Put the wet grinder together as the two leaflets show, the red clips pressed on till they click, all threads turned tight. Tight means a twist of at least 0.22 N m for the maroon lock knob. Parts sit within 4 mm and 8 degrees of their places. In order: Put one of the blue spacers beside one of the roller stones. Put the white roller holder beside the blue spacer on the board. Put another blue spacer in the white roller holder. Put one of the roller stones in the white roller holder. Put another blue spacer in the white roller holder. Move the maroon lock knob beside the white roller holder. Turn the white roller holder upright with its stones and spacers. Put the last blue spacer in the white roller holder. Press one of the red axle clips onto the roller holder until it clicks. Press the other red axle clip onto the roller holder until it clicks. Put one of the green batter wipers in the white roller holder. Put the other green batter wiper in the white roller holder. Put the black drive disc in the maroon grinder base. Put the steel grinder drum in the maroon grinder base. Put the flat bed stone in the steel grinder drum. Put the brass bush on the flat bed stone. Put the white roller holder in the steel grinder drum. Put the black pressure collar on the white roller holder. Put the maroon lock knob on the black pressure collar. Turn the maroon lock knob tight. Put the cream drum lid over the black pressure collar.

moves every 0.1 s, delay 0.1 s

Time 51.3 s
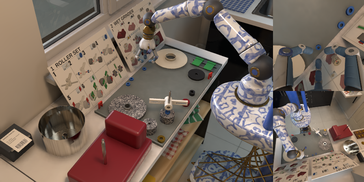C543 R514759591496600495410498544034t500475633i522513633m479512632e589668565

R499517504503502497500
R500512500
R501507500
hold
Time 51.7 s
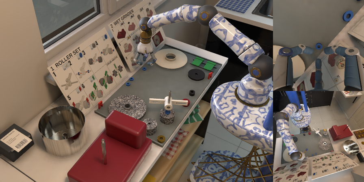C543 R514765594500600500412500548034t500475633i522513633m479512632e583674563

hold
hold
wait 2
R500506499
R499512499
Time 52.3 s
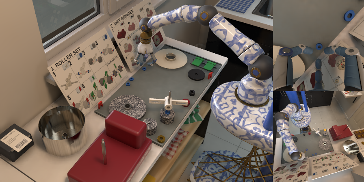C543 R514765594500600500412500548034t500475633i522513633m479512632e583674563

R499518499
R500520500
R501517500
R500511500
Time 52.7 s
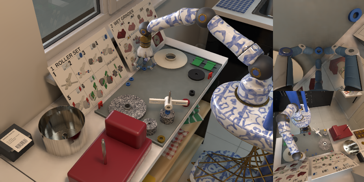C543 R514772593500600500412500548034t500475633i522513633m479512632e582677564

R500506499
R500503499
hold
hold
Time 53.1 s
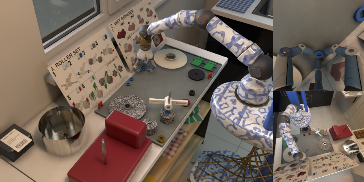C543 R514776593500600500412500548033t500475633i521513633m479512632e581679564

hold
Rt500505500i496497500m504498500
R500501500
Rt500505500i496497500m504498500
Rt500503500i496498500m504498500
Rt500503500i496498500m504498500
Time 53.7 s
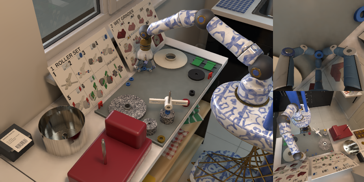C543 R514776593500600500412500548025t500480632i518510632m482510632e581679564

Rt500503500i496498500m504498500
Rt500499500i499500500m500500501
Rt500500499i497499498m502498498
Rt500502498i496498497m504497497
hold
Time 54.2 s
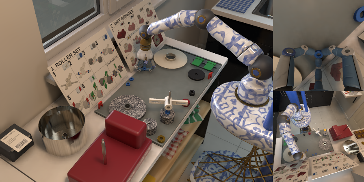C543 R514776593500600500412500548020t500481632i516509633m484509632e581679564

Rt500503499i496498498
hold
Rm504498498
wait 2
R500495500
